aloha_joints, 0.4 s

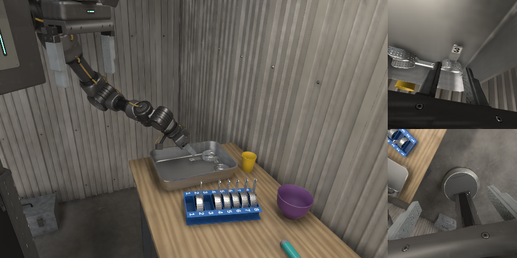R joints 130 -2 -105 94 -70 39 -173, 457 19 495, 0 0 -100, 0 -100 0, 110. L joints -4 33 -7 100 1 -69 -119, 477 513 64, 45 43 -79, -70 71 -1, 36. Torso joints 936. Camera 816 -342 616, -32 84 -44, 92 38 4
[-0.076, 0.582, -0.118, 1.743, 0.016, -1.211, -2.078, 0.33, 2.263, -0.044, -1.830, 1.632, -1.229, 0.672, -3.011, 1.00, 0.936]

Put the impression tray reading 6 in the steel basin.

[0.043, 0.504, -0.090, 1.974, 0.153, -1.525, -1.745, 0.33, 2.263, -0.047, -1.832, 1.628, -1.229, 0.674, -3.012, 1.00, 0.936]
